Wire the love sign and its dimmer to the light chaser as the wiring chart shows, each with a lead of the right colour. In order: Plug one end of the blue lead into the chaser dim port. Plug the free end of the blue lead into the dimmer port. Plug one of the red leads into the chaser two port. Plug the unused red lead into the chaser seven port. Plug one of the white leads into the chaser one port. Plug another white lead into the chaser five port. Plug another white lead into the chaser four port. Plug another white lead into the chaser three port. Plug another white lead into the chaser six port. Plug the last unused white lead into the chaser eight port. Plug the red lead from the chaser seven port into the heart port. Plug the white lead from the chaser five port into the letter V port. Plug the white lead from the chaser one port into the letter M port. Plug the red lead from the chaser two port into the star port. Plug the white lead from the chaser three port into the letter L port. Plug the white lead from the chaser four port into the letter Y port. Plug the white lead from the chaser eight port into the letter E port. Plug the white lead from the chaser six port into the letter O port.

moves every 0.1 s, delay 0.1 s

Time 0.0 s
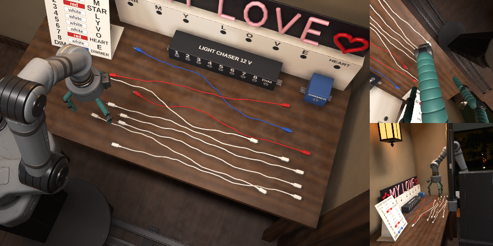C569 R426818390500600500465500406128e411708347

hold
B501500502
B503500507
B505500513
B508500520
B511500528
B514499535
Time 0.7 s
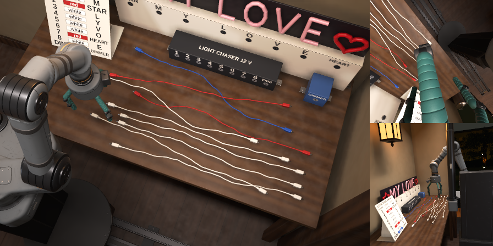C569 R426818392500600500468500405128e412708349

B516499540
B519499545
B522497552
B525496557
B528495562
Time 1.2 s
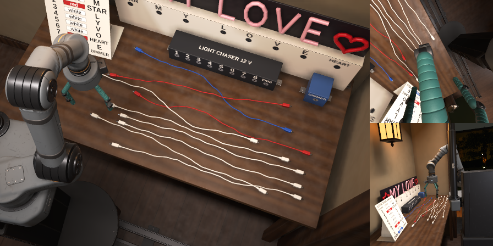C569 R424818400500600499484499401128e417708355

B530492566
B532490570
B535488574
B536485577
B537482580
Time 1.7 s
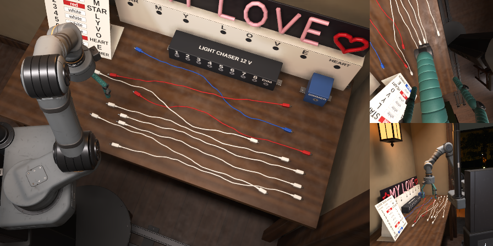C569 R419818407500600499510499400128e424708362

B537479581
B537476583
B536473584
B534471584
B532469583
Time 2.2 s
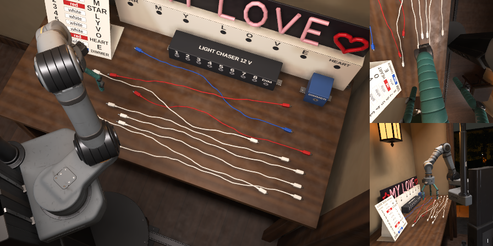C569 R412818407500600499540499408128e430708366

B529467583
B526467581
B524467580
B521467577
B517467574
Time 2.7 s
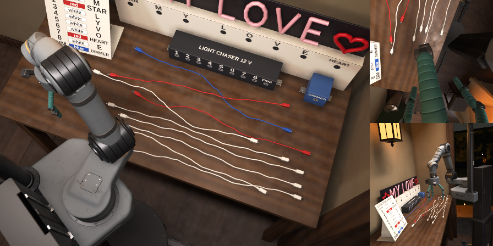C569 R403818398501600500566499425128e434708364

B514468571
B512470567
B509473562
B507475557
B505478553
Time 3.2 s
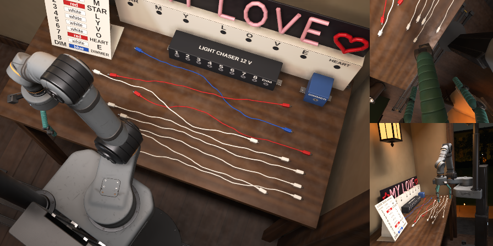C569 R396818383500600500583500445128e435708359

B503480547
B502483540
B502486534
B501489528
B500492521
